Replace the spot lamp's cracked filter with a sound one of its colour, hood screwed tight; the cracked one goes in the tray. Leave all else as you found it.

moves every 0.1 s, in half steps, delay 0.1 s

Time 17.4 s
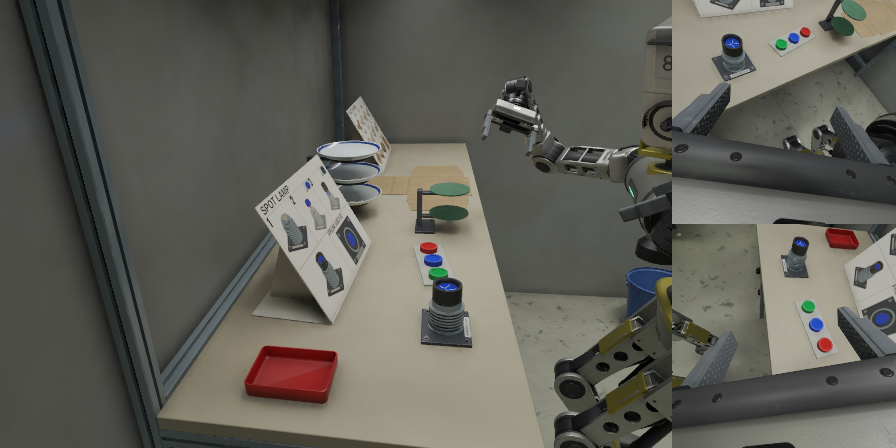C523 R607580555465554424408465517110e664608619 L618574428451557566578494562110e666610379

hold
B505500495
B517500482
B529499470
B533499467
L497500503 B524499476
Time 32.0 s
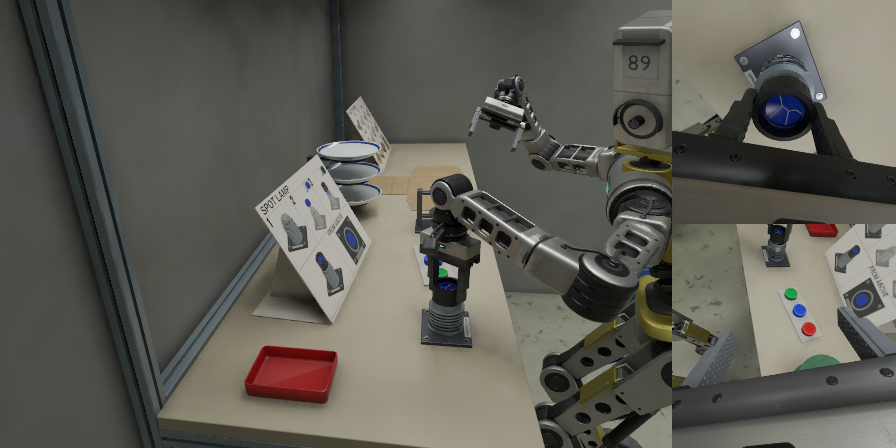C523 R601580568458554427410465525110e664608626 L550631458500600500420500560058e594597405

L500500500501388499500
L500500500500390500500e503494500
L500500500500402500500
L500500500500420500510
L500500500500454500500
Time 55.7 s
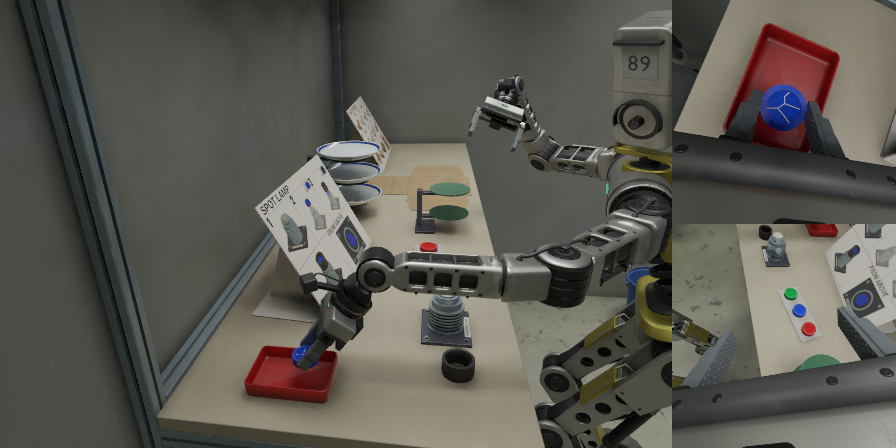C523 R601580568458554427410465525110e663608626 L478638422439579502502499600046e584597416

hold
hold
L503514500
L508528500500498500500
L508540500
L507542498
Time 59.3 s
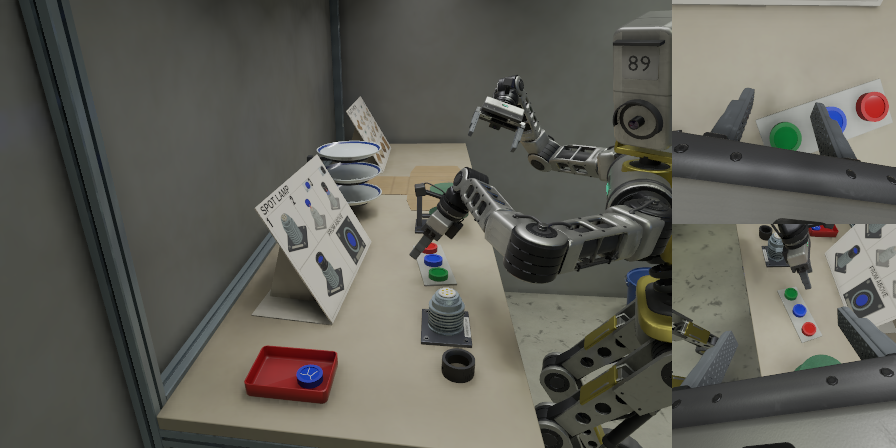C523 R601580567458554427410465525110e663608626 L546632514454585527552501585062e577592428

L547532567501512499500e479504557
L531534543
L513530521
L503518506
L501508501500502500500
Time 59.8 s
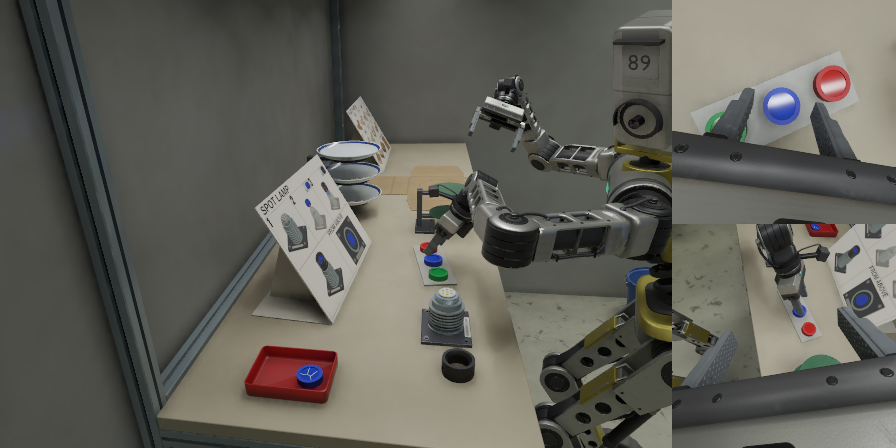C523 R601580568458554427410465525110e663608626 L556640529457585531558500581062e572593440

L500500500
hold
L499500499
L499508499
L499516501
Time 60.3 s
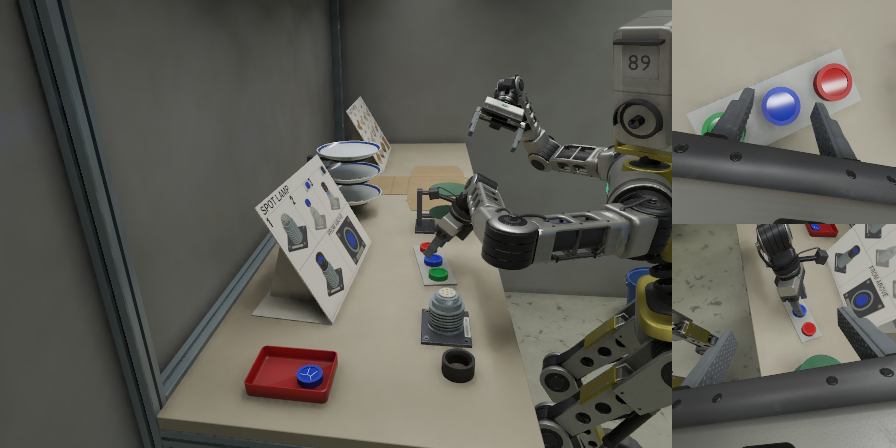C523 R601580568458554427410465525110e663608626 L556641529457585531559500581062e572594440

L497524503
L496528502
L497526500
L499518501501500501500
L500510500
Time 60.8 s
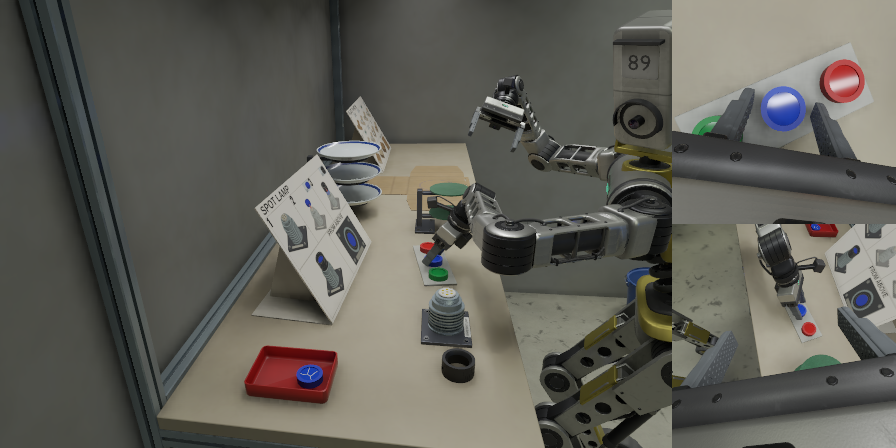C523 R601580568458554427410465525110e663608626 L555647529457585531559500581062e572597440

hold
hold
L500498500500500500460
L500498500500500500460
L500500500500500500460
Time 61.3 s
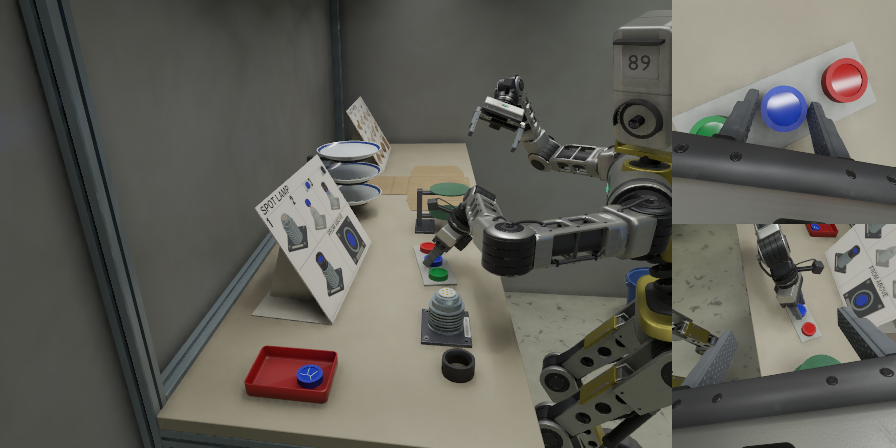C523 R601580568458554427410465525110e663608626 L555648529457585532559500581047e572597440

L500500500500500500490
L500500500500500500490
L500500500500500500490
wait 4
L500484500
L500466494
L498448479500498500500
L496440458500496500500
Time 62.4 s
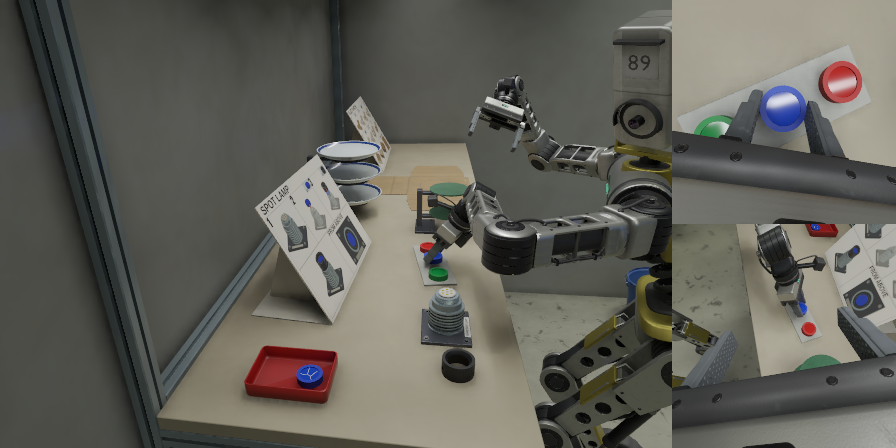C523 R601580568458554427410465525110e663608626 L555644529457585532559500581046e572596440

L493442432499494499500e525476439
L492450415499492499500e536478421
L493456405500492500500
L493460403500492500500
L492464401499492499500
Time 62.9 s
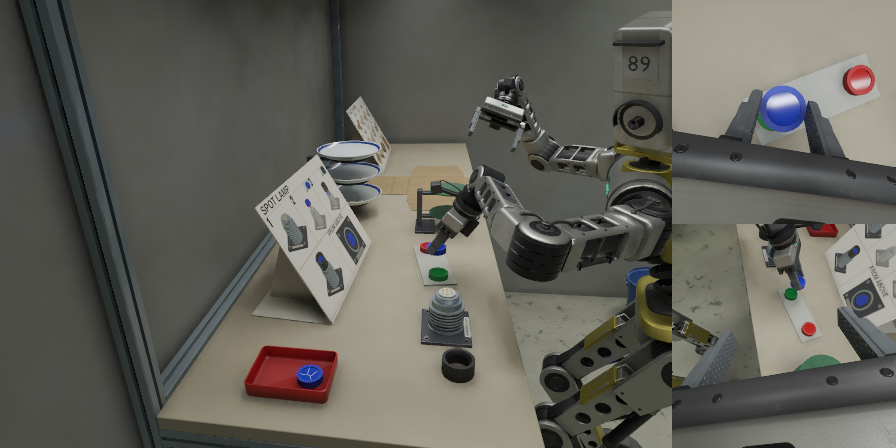C523 R601580568458554427410465525110e663608626 L553630511455585529555500584046e580591423

L490466400499490499500
L490472400500490500500
L490480397500492500500
L490486397500492500500
L490494397500490500500
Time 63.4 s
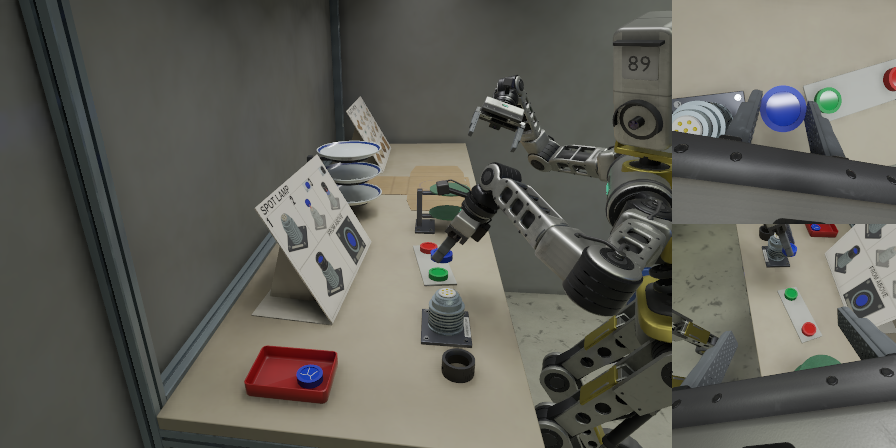C523 R601580568458554427410465525110e663608626 L551622481453585526548499588046e601596400

L490504400500490500500
L492512410499492499500
L496516438
L498520468500496500500
L498516487
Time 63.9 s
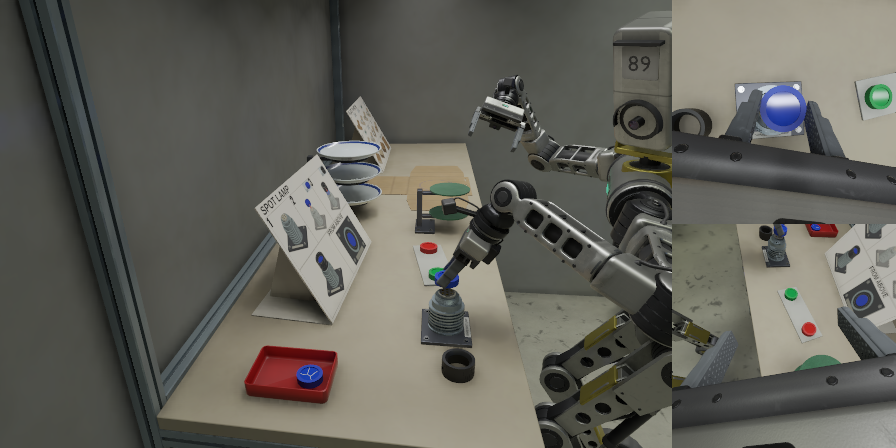C523 R601580567458554427410465525110e663608626 L549623460452585523542499591046e615600392

hold
hold
hold
L500502500
L501506501
L503512500
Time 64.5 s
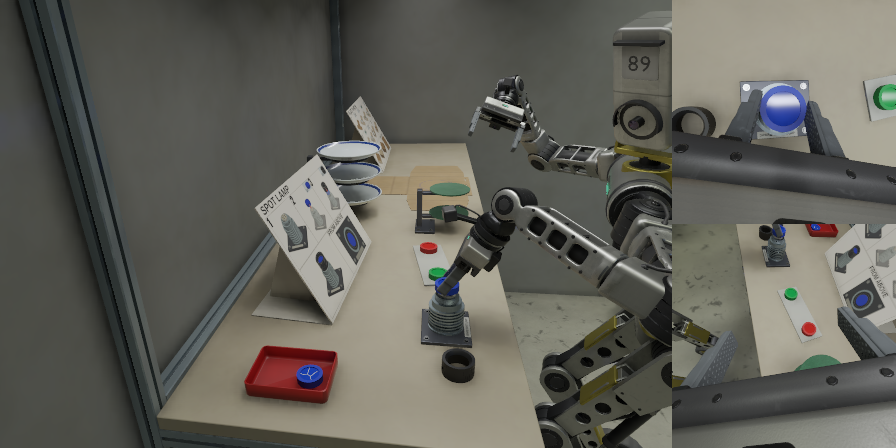C523 R601580568458554427410465525110e663608626 L548626458452585522541499591046e616600391

L503514500
L500512500
L499508501
hold
hold
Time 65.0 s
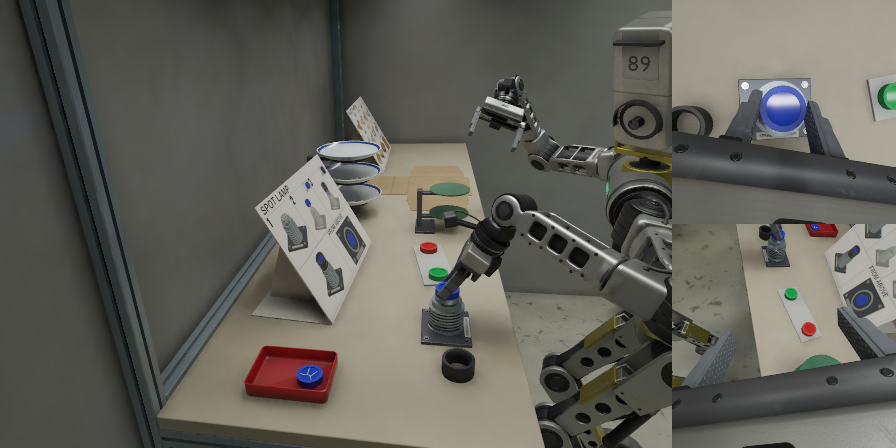C523 R601580568458554427410465525110e663608626 L549628458452585522541499591046e617600391

L500502500500500500517
hold
hold
hold
L500492500500500500521
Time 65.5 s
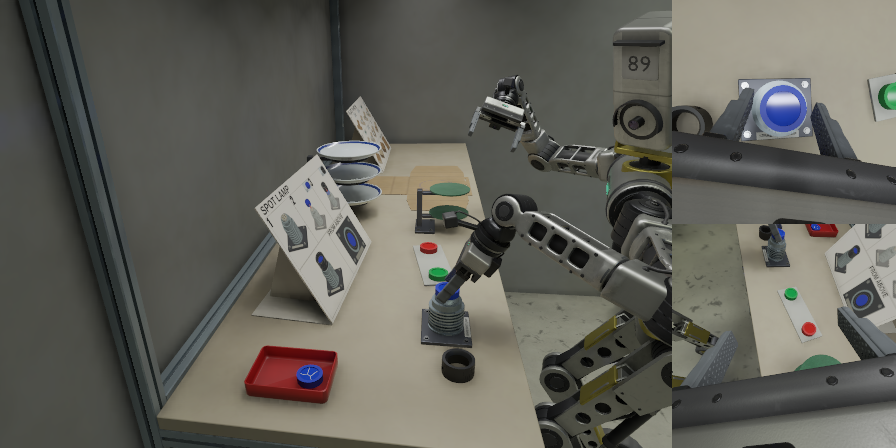C523 R601580568458554427410465525110e663608626 L549628458452585522541499591063e617600391

L500478497
L500468489501496496500
L498466473503490489500
L499472458502484483500
L499486446502478477500
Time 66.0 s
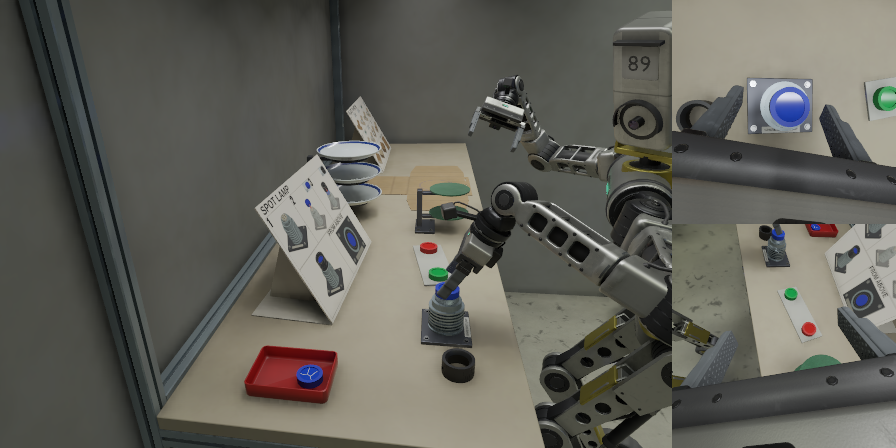C523 R601580568458554427410465525110e663608626 L548622454455587521536496593084e616600391

L499498441501476476500e499504501
L498502438501474476500e497504503
L498502438499474477500e497502503
L499502441499474477500e496500502
L499508443499474477500
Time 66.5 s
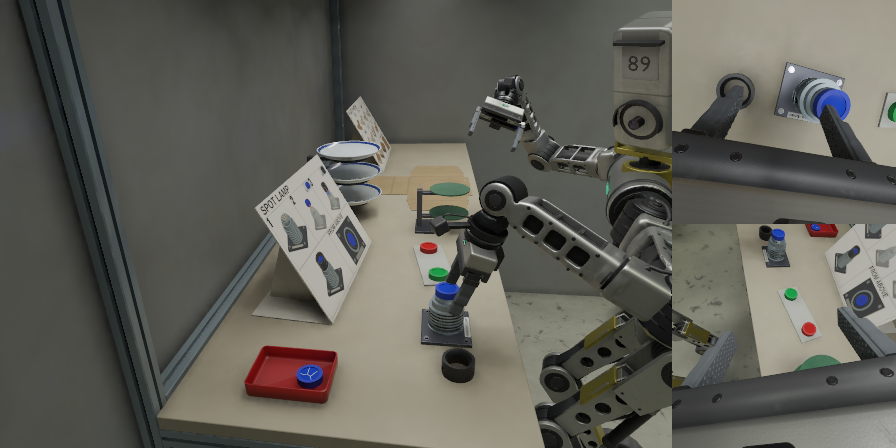C523 R601580567458554427410465525110e663608626 L548621438471595513512490599084e616600391

L499514449498474479500
L500524456495472479500
L502534463495472479500
L502546472494472480500
L504558482494472480500
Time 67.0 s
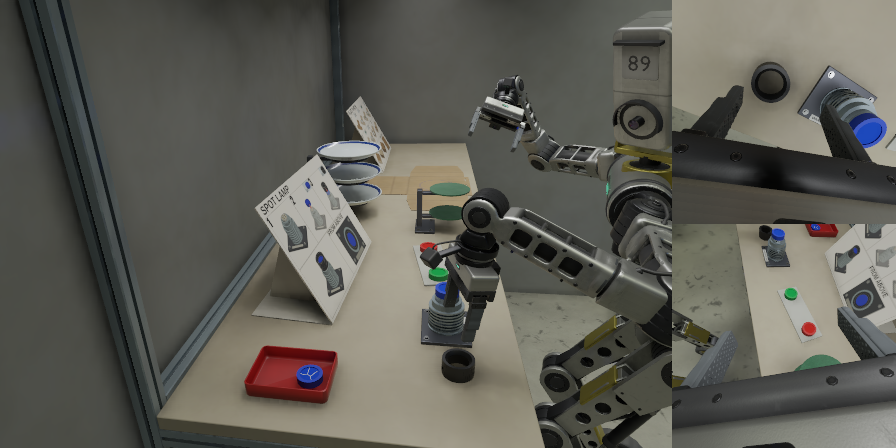C523 R601580568458554427410465525110e663608626 L548627426488599506485492599084e614600392

L503560491494476483500
L501552496494482486500
L501534499497488492500
hold
hold
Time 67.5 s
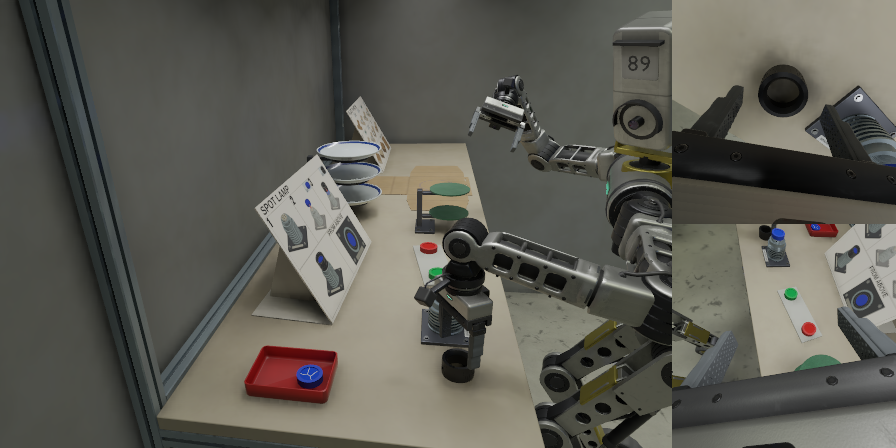C523 R601580568458554427410465525110e663608626 L548640424500600500468500595084e612599393

hold
L501510499500494500500
L501524499499486499496
L501538499499480499500
L500542500499480501500
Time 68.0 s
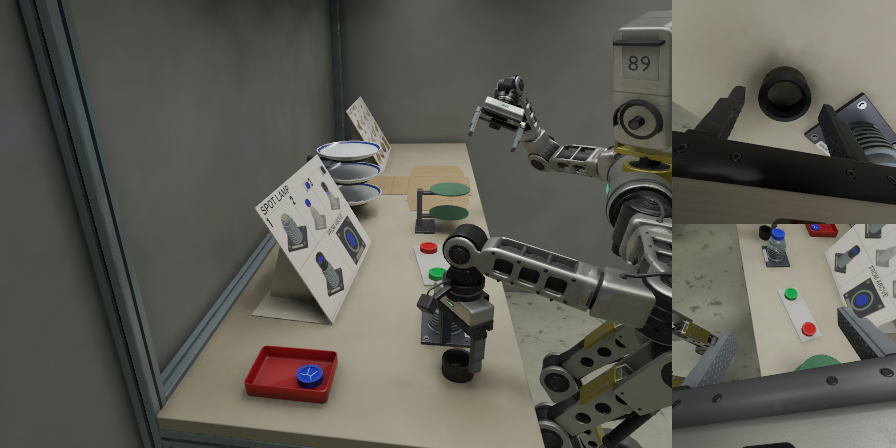C523 R601580568458554427410465525110e663608626 L549644424500600500460500592080e613599393

L500536500499486501500
L500526500500494500500
L500514500
hold
hold
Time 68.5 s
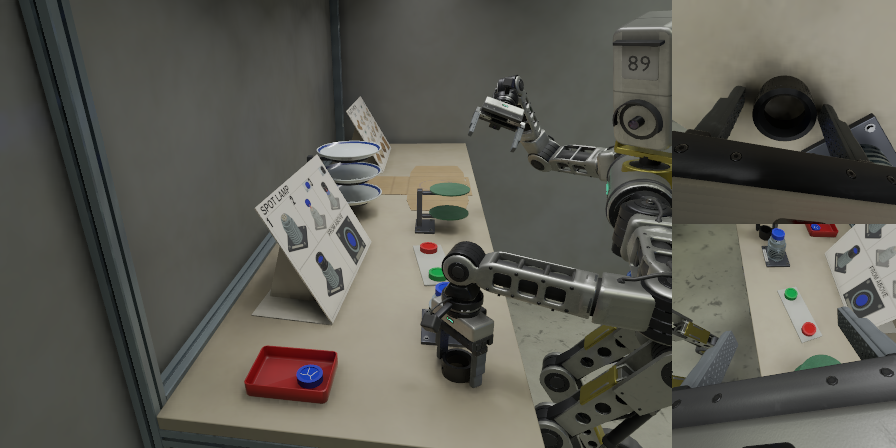C523 R601580567458554427410465525110e663608626 L549650424500600499454501589080e613599392

L500498500500500500460
L500500500500500500460
L500500500500500500460
L500500500500500500490
L500500500500500500490
L500500500500500500490
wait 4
L500478500500492500500
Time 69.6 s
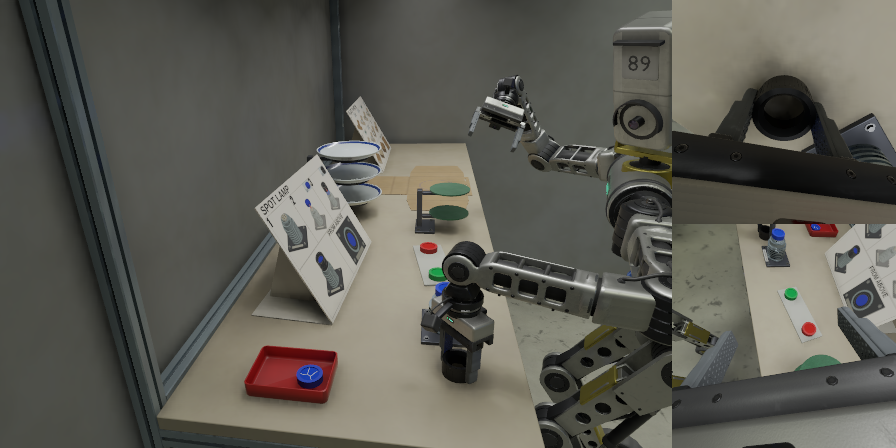C523 R601580568458554427410465525110e663608626 L549650424500600500454501589057e613599392

L500454500500482500500
L499426501500474500500
L500408503500468500500
L500406511500464500500
L501416523500462500500
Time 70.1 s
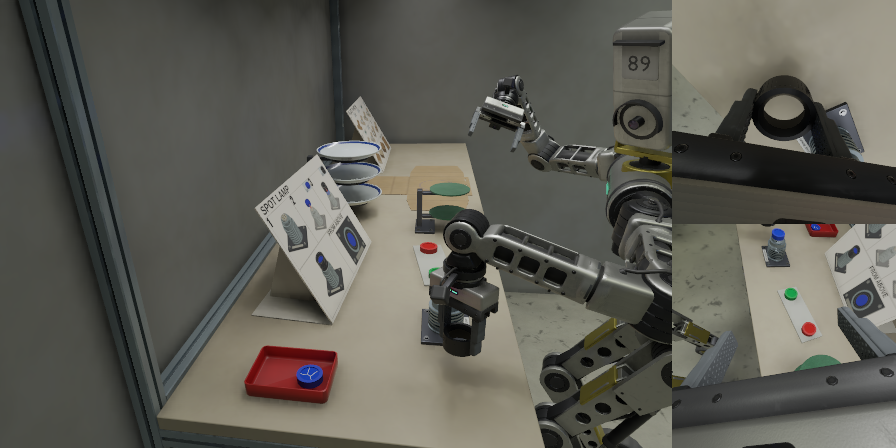C523 R601580567458554427410465525110e663608626 L549633425500600500436500577057e611598393

L500434541500462500500
L502452562500464500500
L502474585499464499500
L501490598500464500500e456484532
L502500599500466500500e457484534
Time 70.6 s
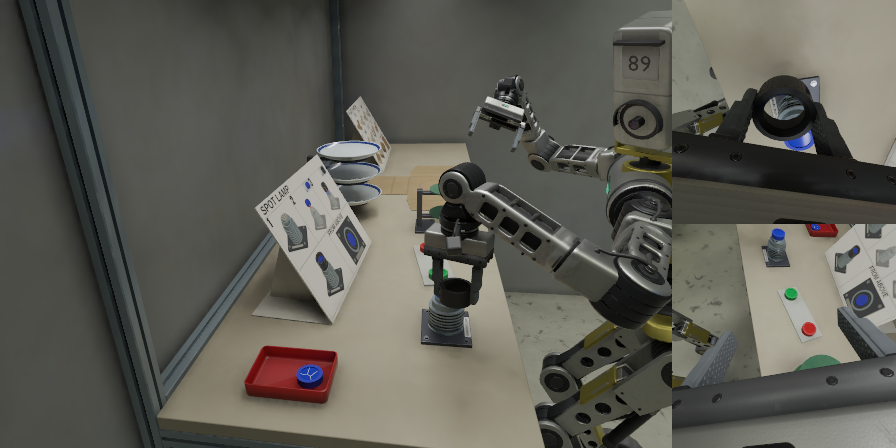C523 R601580567458554427410465525110e663608626 L549620440500600499414500551057e601596399

L504506592501470499500e460486534
L502514565501480499500e472494523
L501516534501488501500e490496510
L500512511
hold
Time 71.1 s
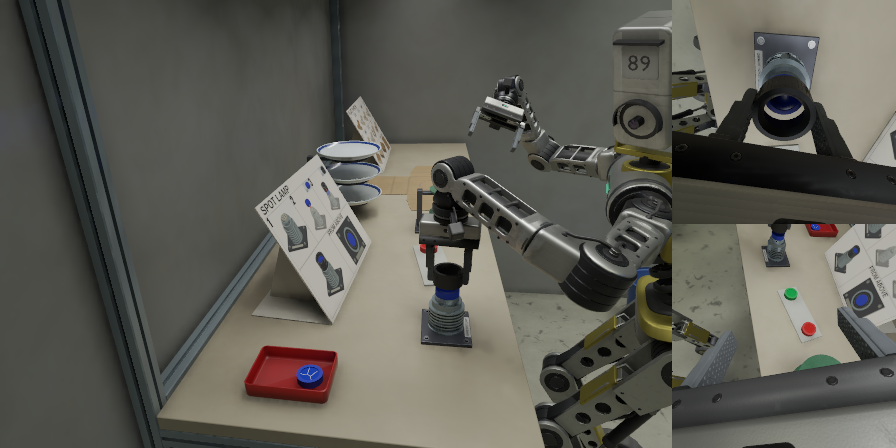C523 R601580568458554427410465525110e663608626 L550623458500600499406500533057e593593406

L500500500
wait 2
L500504500
L500510500501500499500
L500514500
L500516500
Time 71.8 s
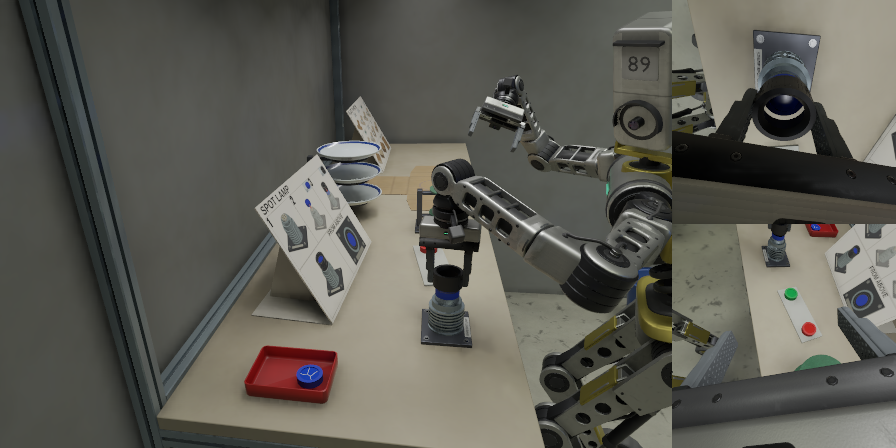C523 R601580568458554427410465525110e663608626 L550624458500600500406500533057e593593406

L501514501
L500510500
hold
L500502500
hold
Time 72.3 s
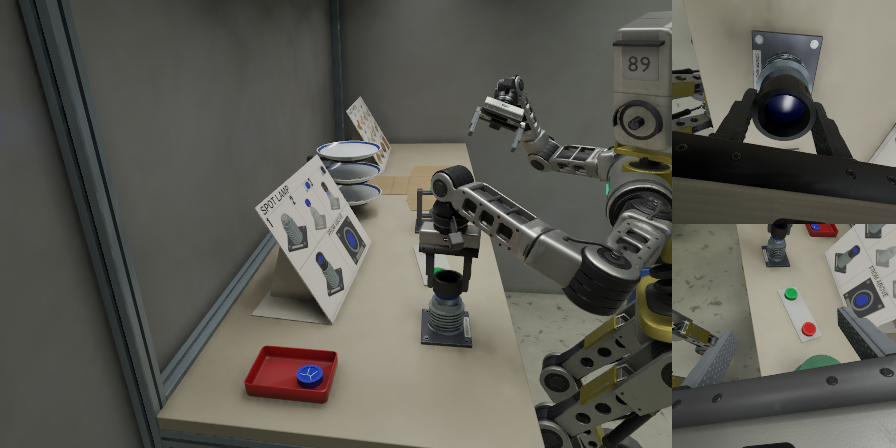C523 R601580568458554427410465525110e663608626 L550627458500600500406500533057e594594405

hold
L500502500
L500506500
L500512500
L500516500
L500514500
L500510500500508500500
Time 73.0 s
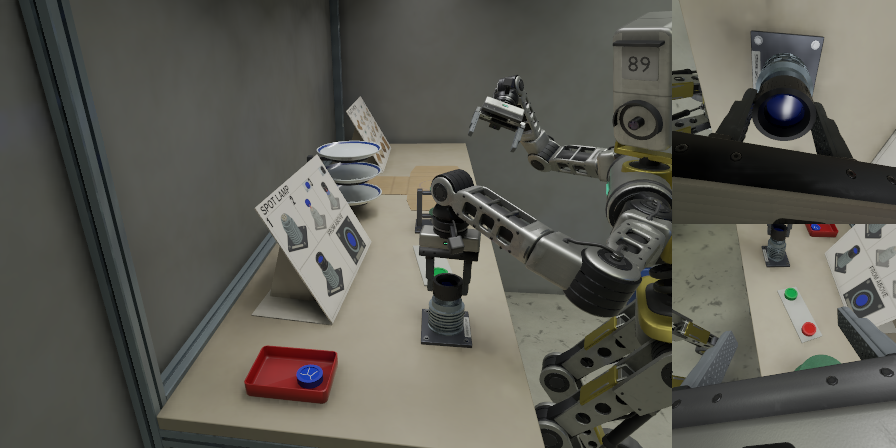C523 R601580568458554427410465525110e663608626 L550629458500600500406500533057e594595405

L500504500500546500500
L501502499500586500500
L501502499500606500500
L501502499501610499500
L501502499501612499500
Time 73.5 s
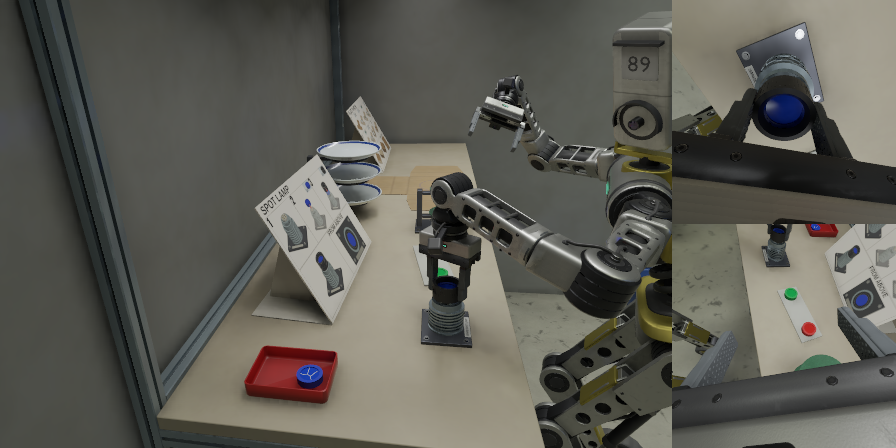C523 R601580568458554427410465525110e663608626 L550630458500600500443500582057e594595405

L501502499501612499500
L501502499501610499500
L501502499501610499500
L501502499501612499500e504494498
L501502499501612499500
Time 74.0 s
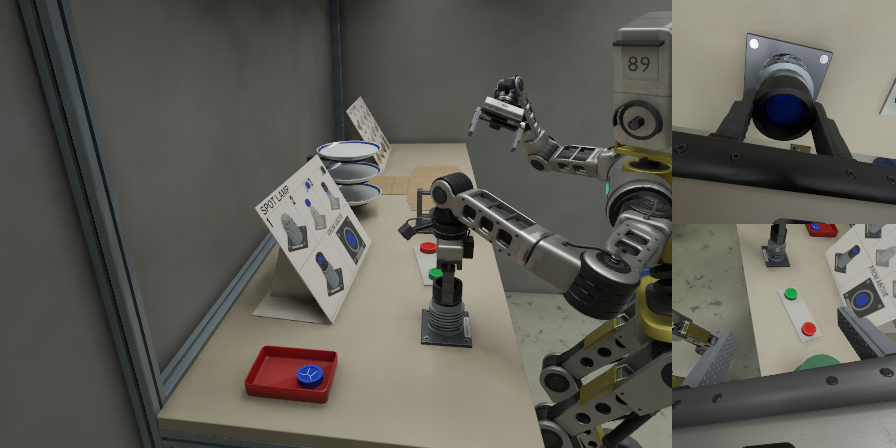C523 R601580568458554427410465525110e663608626 L550630458500600500540500592057e594595405

L501502499501610499500
L501502499501610499500
L501502499501612499500
L501502499501612499500
L501502499501610499500
